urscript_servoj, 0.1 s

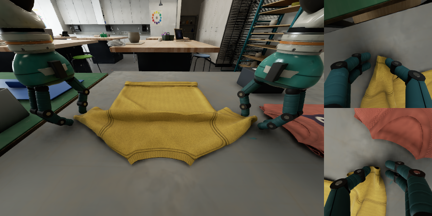R joints 90 75 -87 121 83 -70 -138, 406 -239 23, 0 -1 -100, -90 -43 1, 29, tips 0 -24 146, 12 23 147, -12 22 147. L joints 92 74 -88 119 -96 69 48, 417 233 23, 0 0 -100, 95 -32 0, 28, tips 0 23 146, 12 -22 147, -12 -22 146. Torso joints 442. Base. Head 0 35. Camera 193 0 199, 82 0 -57, 0 -100 0
servoj([1.5759, 1.3138, -1.5180, 2.1111, 1.4504, -1.2241, -2.4170]) # right
rq_move(196) # right
set_thumb([0.000, -0.024, 0.146]) # right
set_index([0.012, 0.023, 0.147]) # right
set_middle([-0.012, 0.022, 0.147]) # right
servoj([1.6018, 1.2871, -1.5370, 2.0722, -1.6740, 1.2124, 0.8338]) # left
rq_move(198) # left
set_thumb([0.000, 0.023, 0.146]) # left
set_index([0.012, -0.022, 0.147]) # left
set_middle([-0.012, -0.022, 0.146]) # left
set_torso([0.442])
set_base([0.000, 0.000, 0.0000])
set_head([0.0007, 0.6106])

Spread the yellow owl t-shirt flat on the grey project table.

servoj([1.5808, 1.3228, -1.5098, 2.1167, 1.4645, -1.2245, -2.4139]) # right
rq_move(197) # right
set_thumb([0.000, -0.023, 0.146]) # right
set_index([0.012, 0.022, 0.147]) # right
servoj([1.6095, 1.2934, -1.5316, 2.0780, -1.6642, 1.2203, 0.8325]) # left
rq_move(199) # left
set_index([0.012, -0.022, 0.146]) # left
